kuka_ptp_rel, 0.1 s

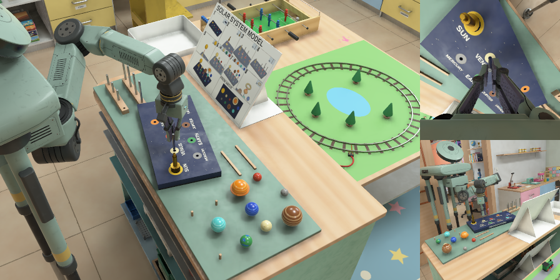R joints -55 107 74 130 66 91 72, 555 -86 105, 0 0 -100, -49 87 0, 6. Torso joints 579. Base. Camera -17 -914 1029, 48 55 -69, 75 -66 0

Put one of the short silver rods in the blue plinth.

PTP_REL {A1 -0.07, A2 -0.10, A3 0.18, A4 0.00, A5 0.18, A6 -0.06, A7 0.13}
GRIP(0.4)
